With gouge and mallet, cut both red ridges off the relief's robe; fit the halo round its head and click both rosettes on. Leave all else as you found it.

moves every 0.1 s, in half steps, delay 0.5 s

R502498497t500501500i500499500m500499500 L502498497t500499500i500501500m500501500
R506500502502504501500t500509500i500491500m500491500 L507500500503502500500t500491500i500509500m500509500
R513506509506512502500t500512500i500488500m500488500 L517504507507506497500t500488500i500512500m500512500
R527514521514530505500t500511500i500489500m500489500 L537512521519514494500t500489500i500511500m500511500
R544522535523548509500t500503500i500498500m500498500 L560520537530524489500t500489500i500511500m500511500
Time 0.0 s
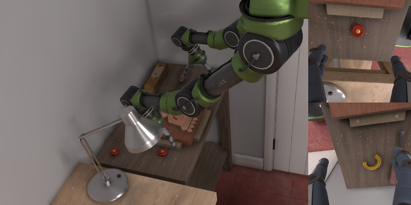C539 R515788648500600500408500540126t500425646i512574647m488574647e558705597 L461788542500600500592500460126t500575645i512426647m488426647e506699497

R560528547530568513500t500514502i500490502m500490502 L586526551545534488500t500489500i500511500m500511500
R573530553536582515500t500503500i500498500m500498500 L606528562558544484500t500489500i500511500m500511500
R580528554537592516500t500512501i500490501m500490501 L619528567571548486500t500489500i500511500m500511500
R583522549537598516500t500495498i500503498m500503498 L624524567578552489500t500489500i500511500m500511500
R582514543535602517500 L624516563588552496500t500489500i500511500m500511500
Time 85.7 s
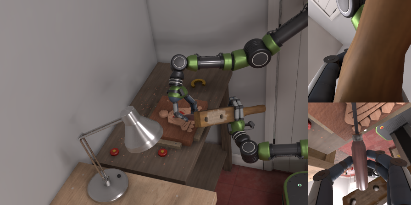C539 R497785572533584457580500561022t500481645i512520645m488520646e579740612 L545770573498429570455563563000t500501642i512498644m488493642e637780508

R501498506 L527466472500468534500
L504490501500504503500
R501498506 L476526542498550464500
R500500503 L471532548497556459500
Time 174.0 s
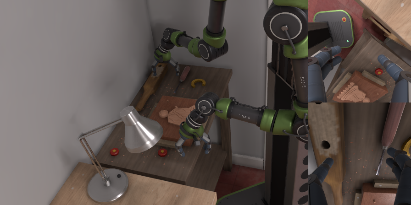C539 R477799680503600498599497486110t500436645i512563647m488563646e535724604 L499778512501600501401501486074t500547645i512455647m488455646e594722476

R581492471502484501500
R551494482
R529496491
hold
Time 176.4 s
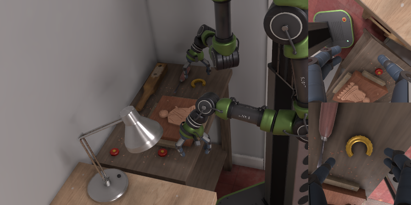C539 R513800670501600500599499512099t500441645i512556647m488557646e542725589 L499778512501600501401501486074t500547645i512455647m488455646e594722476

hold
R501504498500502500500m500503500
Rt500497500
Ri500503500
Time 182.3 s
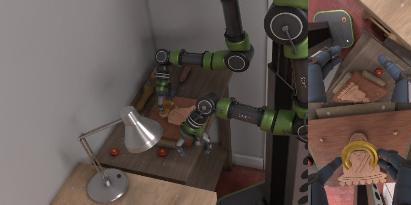C539 R471793604501600501537499593070t500456645i512543646m488543646e556723584 L499778512501600501401501486074t500547645i512455647m488455646e594722476

R503514500
hold
hold
hold
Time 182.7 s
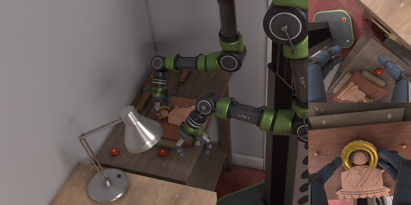C539 R466802606501600501537499593070t500456645i512543646m488543646e549724588 L499778512501600501401501486074t500547645i512455647m488455646e594722476

Rt500512499i500490499m500490499
Rt500504500i500497500m500497500
Rt500499500i500501500m500501500
Rt500498500i500502500m500502500
Rt500497500i500503500m500503500
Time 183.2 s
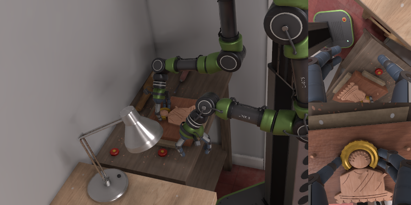C539 R466804606500600501537499593072t500455645i512544646m488544646e548724588 L499778512501600501401501486074t500547645i512455647m488455646e594722476

Rt500496500i500504500m500504500
Rt500493500i500507500m500507500
Rt500493500i500507500m500507500
Rt500494501i500506500
Rt500496501i500504500m500503500
Ri500501500m500500501
Ri500498500m500498500
R501500498t500499500
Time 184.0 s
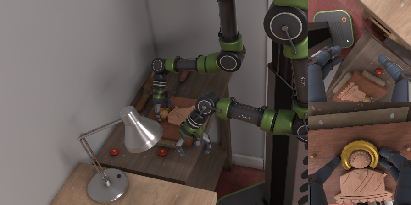C539 R466804606500600501537499593085t500449645i512550646m488551646e548724588 L499778512501600501401501486074t500547645i512455647m488455646e594722476

R501490498m500499500
R501476496500498500500t500508500i500494500m500495500
R498454486500492500500t500515500i500490501m500491501
R495436472499484502500t500516499i500489500m500489500
R490432444499470502500t500496500i500503500m500502500
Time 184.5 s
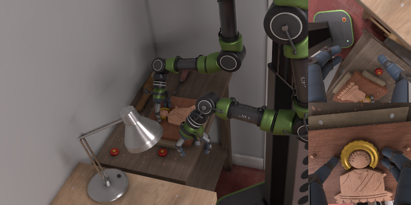C539 R466804606500600501537499593089t500446646i512552646m488552646e548724588 L499778512501600501401501486074t500547645i512455647m488455646e594722476

R489440419500456500500
R487458390501438498500
R488476372502426497500
R487488362504418498500
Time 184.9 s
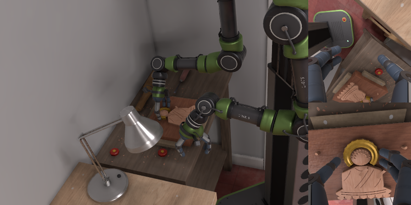C539 R466799604500600501534499594069t500458646i512544647m488545647e549724588 L499778512501600501401501486074t500547645i512455647m488455646e594722476

R488494357506416499500
R488500357503418502500
R491506359500422503500
R499518372497432500500
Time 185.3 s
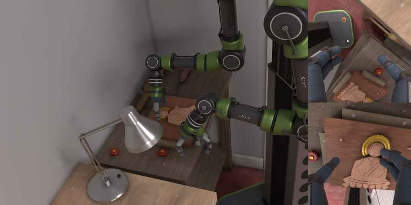C539 R464791590500600502506498600084t500449646i512550647m488550647e549724589 L499778512501600501401501486074t500547645i512455647m488455646e594722476

R505528389496444499500
R510534416494460498500
R510532444496474499500
hold
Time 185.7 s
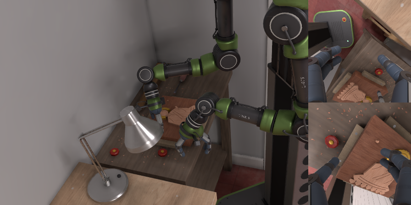C539 R462791568499600505463495593084t500448646i512550646m488550647e541725591 L499778512501600501401501486074t500547645i512455647m488455646e594722476

R506510487498494499500
hold
hold
hold
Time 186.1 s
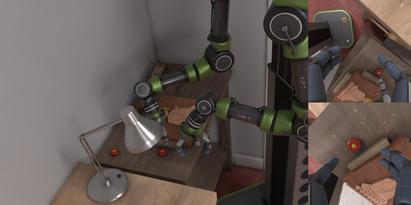C539 R462795553498600503440497580084t500448646i512550646m488550647e535724589 L499778512501600501401501486074t500547645i512455647m488455646e594722476

hold
R500512500t500504500i500495500m500495500
R498528499
R498552499t500504500i500495500m500495500
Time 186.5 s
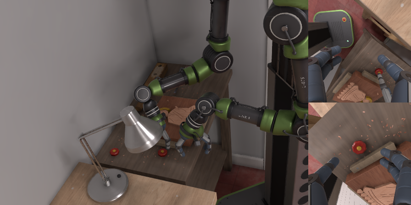C539 R463797551499600502438498579084t500448646i512550646m488550647e534724589 L499778512501600501401501486074t500547645i512455647m488455646e594722476

R500568500t500504500i500495500m500495500
R500576500t500504500i500495500m500495500
R502572501t500504500i500495500m500495500
R502556501t500505500i500495500m500495500
R502538501t500505500i500495500m500495500
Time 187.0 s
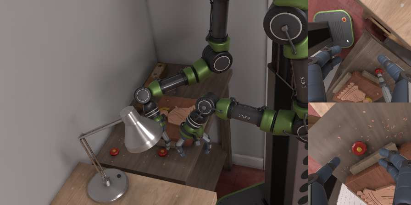C539 R463799551499600502438498579078t500451646i512546646m488546647e534724589 L499778512501600501401501486074t500547645i512455647m488455646e594722476

Rt500505500i500495500m500495500
R502508501499502502500t500505500i500495500m500495500
Rt500505500i500495500m500495500
R502504501t500505500i500495500m500495500
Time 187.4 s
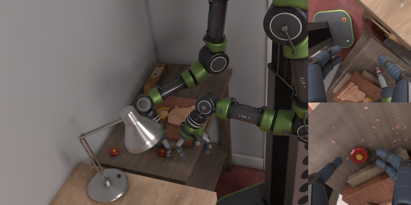C539 R462812551499600502438498579067t500456646i512540646m488540647e529724587 L499778512501600501401501486074t500547645i512455647m488455646e594722476

Rt500505500i500495500m500495500
Rt500505500i500495500m500495500
R500504503502500501500i500495500m500495500
Rt500505500i500495500m500495500
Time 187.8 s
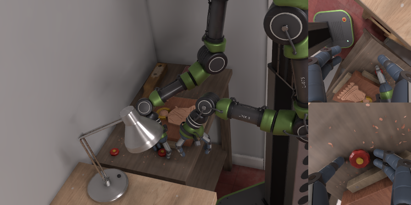C539 R463814551499600501439499579058t500460646i512535646m488535647e528724587 L499778512500600501401501486074t500547645i512455647m488455646e594722476

Rt500501500i500495500m500495500
Ri500495500m500495500
Ri500495500m500495500
Ri500495500m500495500
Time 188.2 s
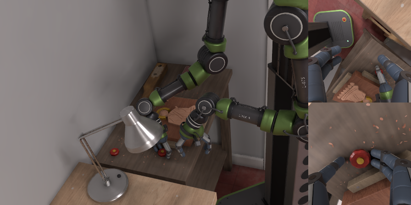C539 R463814551499600501439499579052t500461645i512529647m488530647e528724587 L499778512501600501401501486074t500547645i512455647m488455646e594722476

Rt500501500i500495500m500495500
Ri500495500m500495500
Rt500501500i500495500m500495500
Ri500495500m500495500
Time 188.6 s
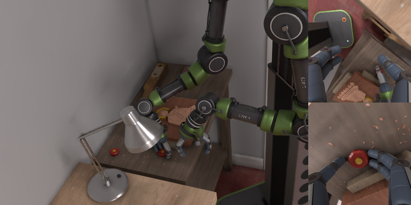C539 R463814551499600501439499579048t500460645i512525647m488526647e528724587 L499778512501600501401501486074t500547645i512455647m488455646e594722476

Ri500495500m500495500
Rt500501500i500495500m500495500
Ri500495500m500495500
Ri500495500m500495500
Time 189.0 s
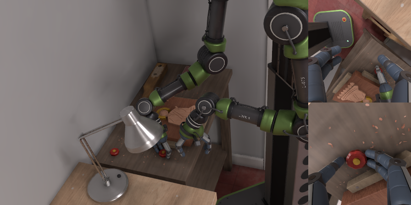C539 R462814551499600501439499579043t500460645i512518647m488521647e528724587 L499778512501600501401501486074t500547645i512455647m488455646e594722476

Rt500500501i500495500m500494500
Ri500500499m500497500
Rt500506499i500496498m500496498
Rt500512499i500493497m500493497
Rt500516497i500489495m500490495
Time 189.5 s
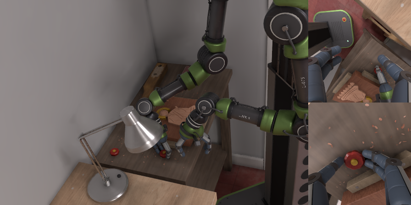C539 R462814551499600501439498579038t500459645i512513647m488516647e528724587 L499778512501600501401501486074t500547645i512455647m488455646e594722476

Ri500490496m500490496
Rt500516498i500490496m500490496
Rt500515498
hold
hold
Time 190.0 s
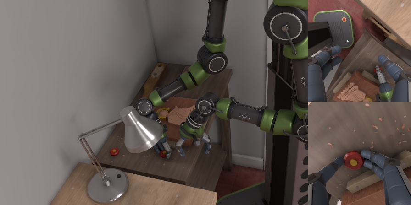C539 R462814551499600501439499579035t500460645i512511646m488514646e528724587 L499778512501600501401501486074t500547645i512455647m488455646e594722476

R502492501
R502478501
R499450502
R499424504502504501500
R497406518502512501500
R492400536502524501500
R488412562502538501500
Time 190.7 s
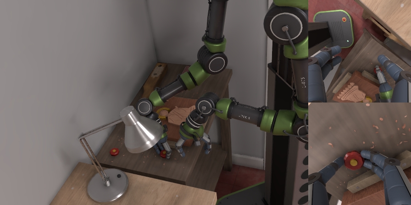C539 R463814551499600501439499579034t500461645i512511646m488514646e529724587 L499778512501600501401501486074t500547645i512455647m488455646e594722476

R485428587502552501500
R487452608503562500500
R489470620503568500500
R494482620503566500500
